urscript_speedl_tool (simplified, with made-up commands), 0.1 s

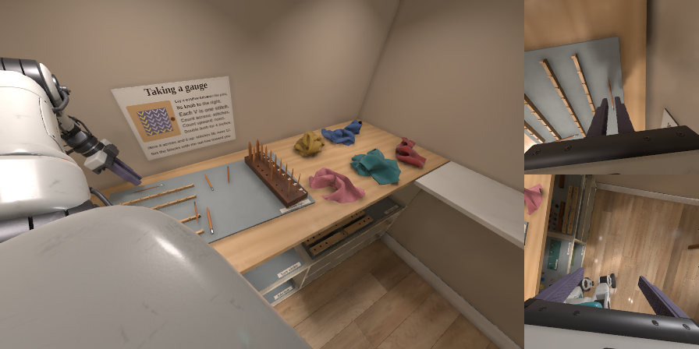R 344 213 -122, 7 99 13, 51 8 -86, 128. L -498 474 508, 31 94 15, -40 -1 91, 17. Base. Head 42 41. Camera 543, 0 66 75, 100 0 0

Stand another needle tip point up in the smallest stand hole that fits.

right: speedl(in_tool([0.000, 0.000, 0.000, 0.00, 0.00, 0.00]), a=5)
right: rq_move(0)
left: speedl(in_tool([0.002, 0.003, 0.017, 0.00, 0.00, 0.00]), a=5)
left: rq_move(222)
set_base([0.000, 0.000, 0.00])
set_head([0.00, 0.00])
